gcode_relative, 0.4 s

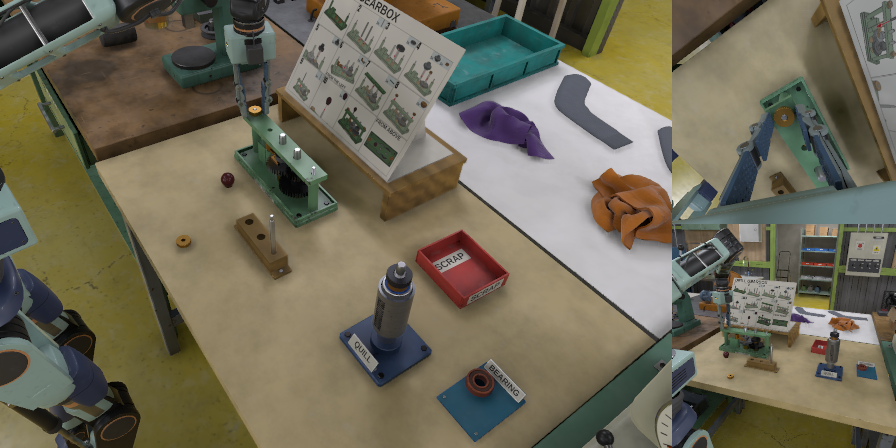R 625 66 142, 0 0 -100, 94 -35 0, 37. Base. Camera 65 -837 826, 48 52 -71, 76 -64 5

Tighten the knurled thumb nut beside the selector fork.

G91 G1 X0.8 Y0.3 Z-0.4 A0.0 B-0.1 C43.2 S36.8
